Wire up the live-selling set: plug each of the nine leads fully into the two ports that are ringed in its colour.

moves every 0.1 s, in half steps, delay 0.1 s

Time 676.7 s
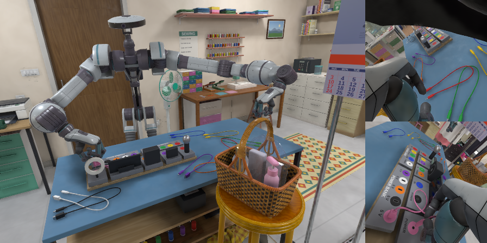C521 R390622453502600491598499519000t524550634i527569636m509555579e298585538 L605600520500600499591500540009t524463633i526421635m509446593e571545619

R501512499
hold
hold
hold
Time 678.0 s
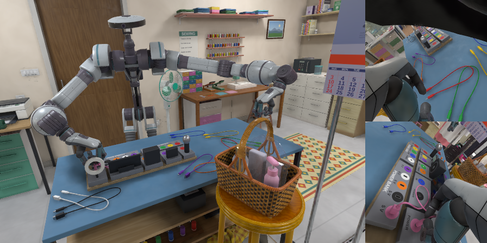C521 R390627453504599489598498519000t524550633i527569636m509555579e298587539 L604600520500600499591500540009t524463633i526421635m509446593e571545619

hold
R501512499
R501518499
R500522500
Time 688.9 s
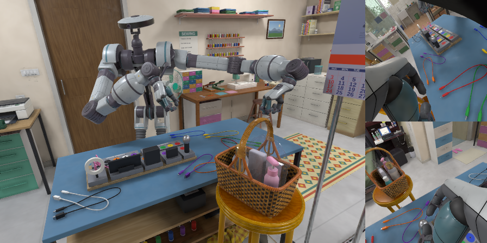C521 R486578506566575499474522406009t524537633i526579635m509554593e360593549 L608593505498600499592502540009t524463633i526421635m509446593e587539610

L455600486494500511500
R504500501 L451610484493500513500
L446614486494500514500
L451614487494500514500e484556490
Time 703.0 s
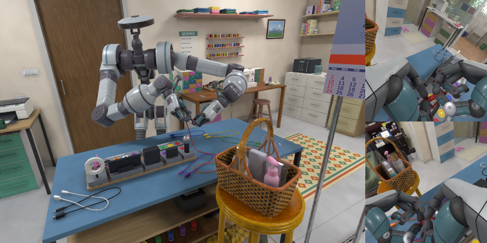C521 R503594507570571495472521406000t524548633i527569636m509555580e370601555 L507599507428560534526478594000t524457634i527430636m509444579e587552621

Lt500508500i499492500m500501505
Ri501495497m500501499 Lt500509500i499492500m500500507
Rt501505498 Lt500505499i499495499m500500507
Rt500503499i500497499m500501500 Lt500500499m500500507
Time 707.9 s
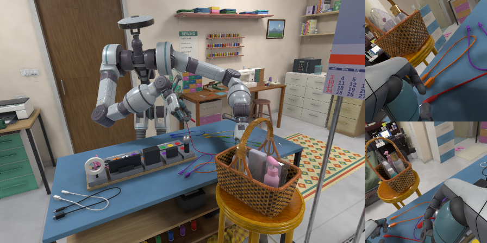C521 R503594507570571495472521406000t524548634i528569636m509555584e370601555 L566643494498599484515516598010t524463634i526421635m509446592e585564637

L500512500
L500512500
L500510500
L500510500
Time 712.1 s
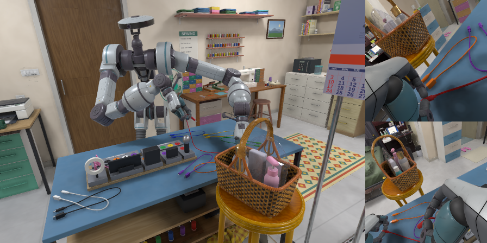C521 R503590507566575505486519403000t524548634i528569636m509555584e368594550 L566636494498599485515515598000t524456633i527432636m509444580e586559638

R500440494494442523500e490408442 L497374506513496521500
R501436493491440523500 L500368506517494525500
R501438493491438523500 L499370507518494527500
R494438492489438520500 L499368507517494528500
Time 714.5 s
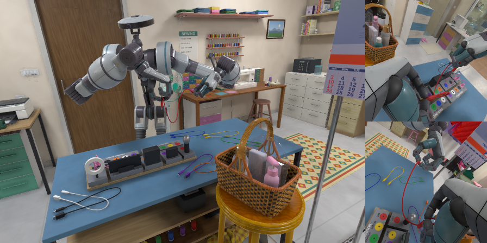C521 R469565493501600493598500518000t524548634i528569636m509555584e352557533 L509566527422561513500478598000t525456633i527432636m509444579e582570650

hold
B501497506
B504490521
B507481539
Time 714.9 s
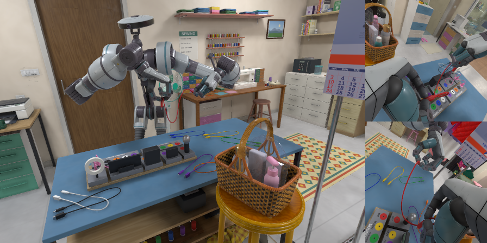C521 R469565493501600493598500518000t524548634i528569636m509555584e352557533 L510566527421560513500478598000t525456633i527432636m509444579e582570650

B510474554
B511471561
B512471562
B510474555
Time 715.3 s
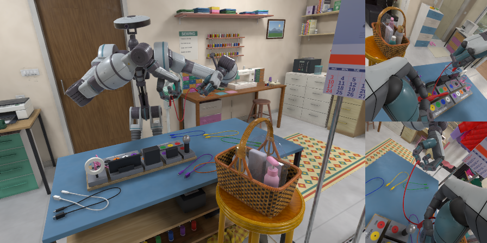C521 R481565498502600493595500531000t524548634i528569636m509555584e359557522 L516566538420560503486478597000t525456633i527432636m509444579e571570669

B508480541
B504489523
hold
hold
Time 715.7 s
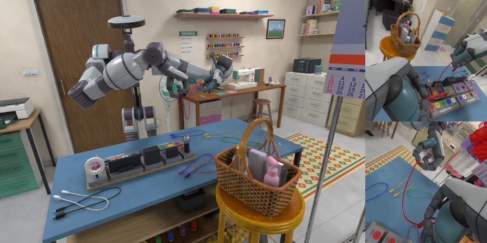C521 R491565504503600494590500543000t524548634i528569636m509555584e367557512 L521566548421560493475478594000t525456633i527432636m509444579e559570685

B500500500
Lt499495498i501507496
R499508499 L497504500
R496524499 L497514500
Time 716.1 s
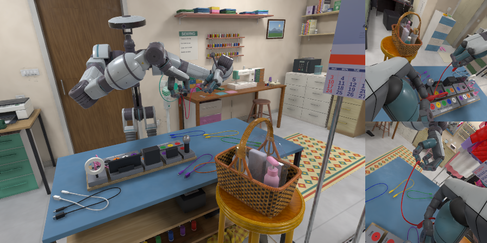C521 R492565504503600494590500543000t524548634i528569636m509555584e368557512 L522566548421560493475478594000t524456633i527432636m509444579e559570685

R500552500 L500530500
R503580500 L503546500
R504604501 L503560500
R501620501 L501570499
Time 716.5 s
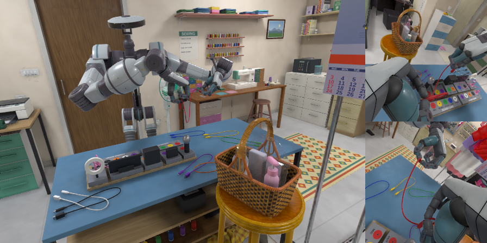C521 R491574504503600494590500543000t524548634i528569636m509555584e366562514 L521571548421560493475478594000t524456633i527432636m509444579e558572686

R501626501e483562523 L500576500
R501632501e483560525 L500578500
R501624501 L500574500
R501610501 L503564500
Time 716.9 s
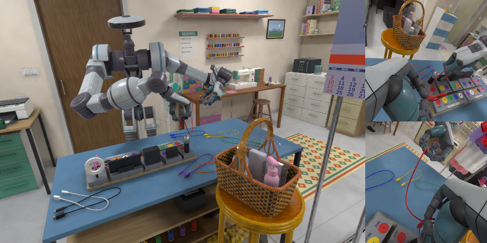C521 R492600504503600494590500543000t524548634i528569636m509555584e363575518 L521586548420560493475478594000t524456633i527432636m509444579e554577689

R500586500 L503550500e493508507
R500560500 L500534500
R500534500 L500520500
R500510500
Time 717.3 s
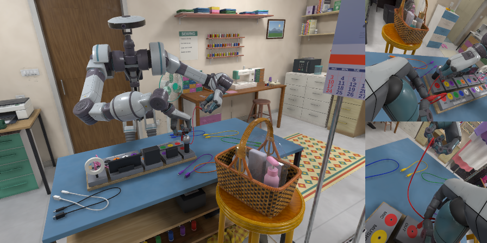C521 R492619504502600494590501543000t524548634i528569636m509555584e362584523 L522597548420560493475478594000t524456633i527432636m509444579e553579690

hold
hold
hold
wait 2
R500500500
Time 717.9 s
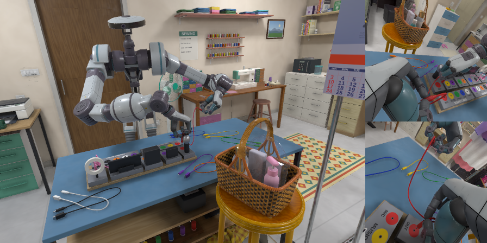C521 R492620504503600493590500543000t524548634i528569636m509555584e362585523 L522598548421560493474478594000t524456633i527432636m509444579e552580690

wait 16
R500504497504500496500
R500508494506500492500
R499512493507500490500
R499512493506500492500
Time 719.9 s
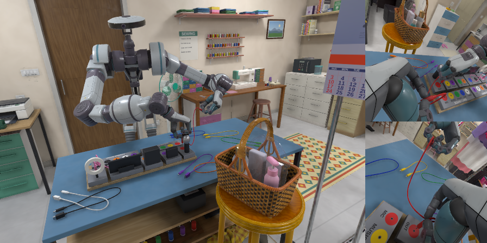C521 R492621504506600496590496543000t524548634i528569636m509555584e362586524 L522598548421560493474478594000t524456633i527432636m509444579e552580690

R500512494504500493500
R501512499
hold
R500502500
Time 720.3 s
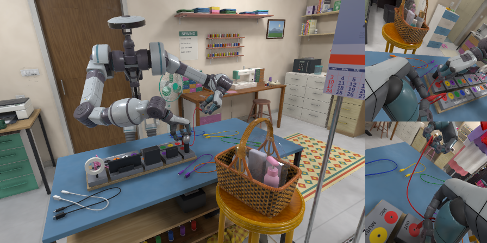C521 R492623503510599499590491543000t524548634i528569636m509555584e360589526 L522598548421560493474478594000t524456633i527432636m509444579e552580690

hold
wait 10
R500504500
R500508500
R500512500
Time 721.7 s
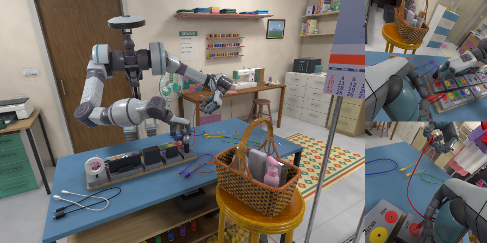C521 R492624503510599498590492543000t524548634i528569636m509555584e360589526 L522598548421560493474478594000t524456633i527432636m509444579e552580690

R500510500
R500510500
R500510500
hold
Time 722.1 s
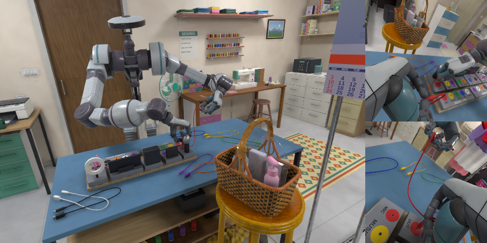C521 R492626503510599498590492543000t524548634i528569636m509555584e360590526 L522598548421560493474478594000t524456633i527432636m509444579e552580690

R500504500
Rt501505497i501495497m500500499
hold
Rt501506497i501494497m500500497
hold
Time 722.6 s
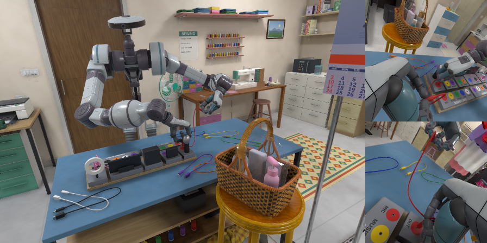C521 R492626503510599498590492543000t524548633i528569636m509555584e361590527 L522598548421560493474478594000t524456633i527432636m509444579e552580690

Rt501507497i501493497m500500497
hold
Rm500501498
hold
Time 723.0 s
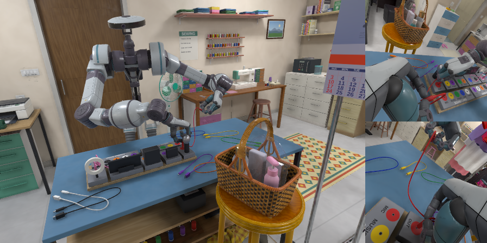C521 R492626503510599498590492543000t524548633i527568636m509555581e361590527 L522598548421560493474478594000t524456633i527432636m509444579e552580690

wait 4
R500508500
R500514500
R500520500
R500522500
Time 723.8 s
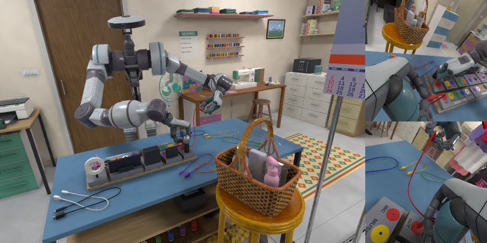C521 R492627503510599498590491543000t524548633i527568636m509556579e361591527 L522598548421560493474478594000t524456633i527432636m509444579e552580690

R500522500
R500526500
R500530500
R500530497
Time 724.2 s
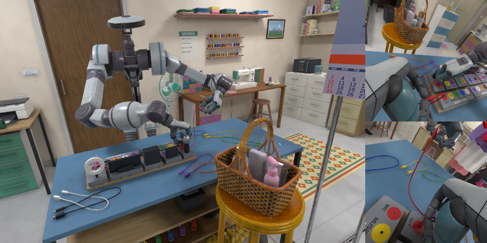C521 R492629503510599498590491543000t524547633i528569635m509556579e361591528 L522598548421560493474478594000t524456633i527432636m509444579e552580690

R500528497
R499522499
R499518499
R499510499
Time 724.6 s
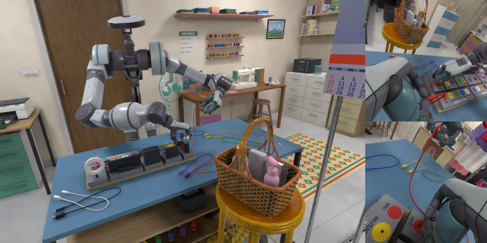C521 R492630503511599499590491543000t524547632i528569635m509556579e361592528 L522598548421560493474478594000t524456633i527432636m509444579e552580690

R499504499e497494497
R500500500
hold
R500502500
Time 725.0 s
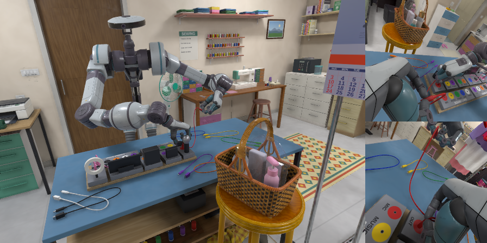C521 R492630503510599499590492543000t524547633i527568636m509556579e361591527 L522598548421560493474478594000t524456633i527432636m509444579e552580690

hold
L500500500
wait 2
R500498500
R500496500
hold
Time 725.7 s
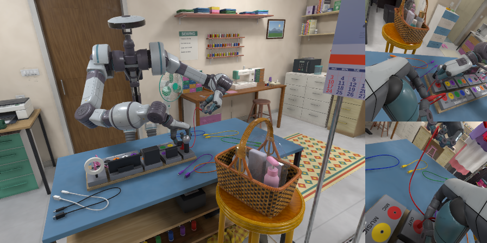C521 R492629503510599498590492543000t524547634i527568636m509556579e360591527 L522598548421560493474478594000t524456633i527432636m509444579e552580690

hold
hold
R500498500
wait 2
Rm500500499
Rt501504497i501497497m500499502
Rt501497499i500505499m500498508
Rt500491499i498510499m500500510
Rt500490500i498511500m500500508
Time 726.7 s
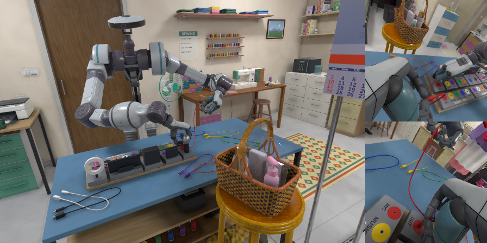C521 R492629503510599498590492543000t524546633i528570635m509554584e360591527 L522598548421560493474478594000t524456633i527432636m509444579e552580690

Ri499507500m500500507
hold
Rt500499500
hold
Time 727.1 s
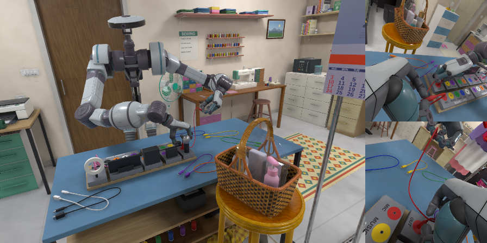C521 R492629503510599498590492543009t524537633i526579635m509554593e360591527 L522598548421560493474478594000t524456633i527432636m509444579e552580690

hold
R500498500
R500484500
R500466500
R504438507
R508420517501502501500
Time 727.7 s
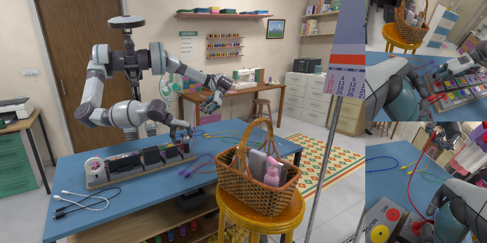C521 R492626503510599498590492543009t524537633i526579635m509554593e360590526 L522598548421560493474478594000t524456633i527432636m509444579e552580690

R514422528507518507500
R517440534513536513500
R517458537520548514500
R518464533523554514500
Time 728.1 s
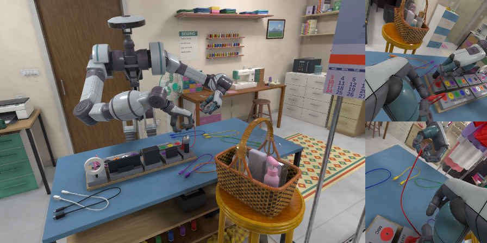C521 R495612508506600502595494532009t524537633i526579635m509554593e362585524 L522598548421560493475478594000t524456633i527432636m509444579e552580690

R515472530527558513500
R515474530527558510500
R514474531527558507500e501508504
R514474534527558504500
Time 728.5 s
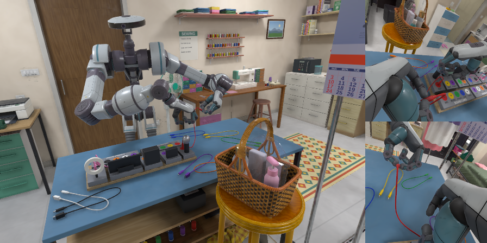C521 R498605515501598518600500492009t524537633i526579635m509554593e364585524 L522598548421560493475478594000t524456633i527432636m509444579e552580690

R513474533527558501500
R511476531528558500500
R510476533528558494500
R510476533527560493500
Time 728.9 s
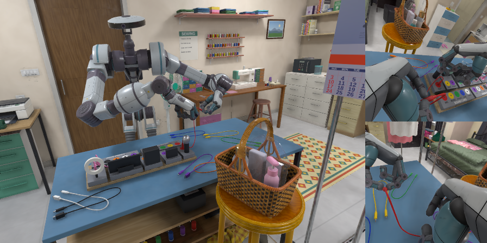C521 R501599522510593534588507454009t524537633i526579635m509554593e364589526 L522598548421560493475478594000t524456633i527432636m509444579e552580690

R508480534527560490500
R510476535524558487500
R510480538523558486500
R511478540520558483500
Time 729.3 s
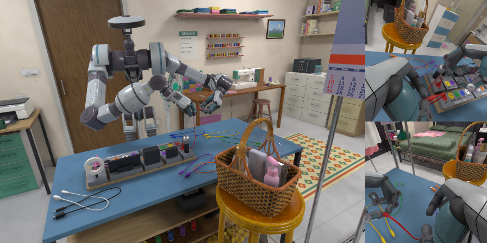C521 R503594529533584542563513424009t524537633i526579635m509554593e364598533 L522598548421560493475478594000t524456633i527432636m509444579e552580690

R513480541520558480500
R514482542517556480500
R527490550510540484500
R541496552504520493500
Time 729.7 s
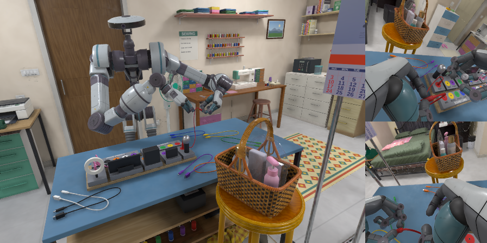C521 R507589537560572535531519407009t524537633i526579635m509554593e369611545 L522598548421560493475478594000t524456633i527432636m509444579e552580690

R542508543501506499500
R532514521e523502509
R516516507
hold
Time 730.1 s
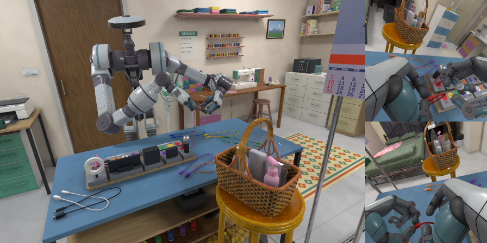C521 R514590545565569530522520405009t524537633i526579635m509554593e377614551 L522598548421560493475478594000t524456633i527432636m509444579e552580690

hold
hold
hold
hold
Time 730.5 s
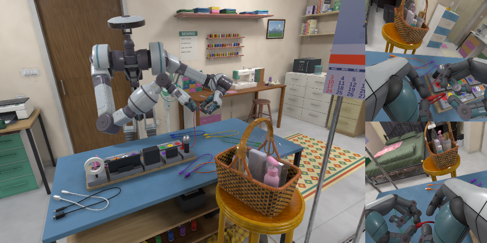C521 R515590545566569530523520405009t524537633i526579635m509554593e377614551 L522598548421560493475478594000t524456633i527432636m509444579e552580690

hold
hold
hold
hold
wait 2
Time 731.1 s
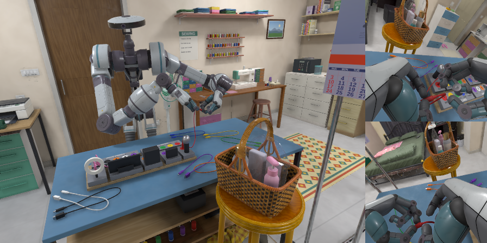C521 R515591545565569530523520405009t524537633i526579635m509554593e377614551 L522598548421560493474478594000t524456633i527432636m509444579e552580690

R506506503500500497500
R510512504501500496500
R513518507503500494500
R516518507
R516516507500500497500e497500500
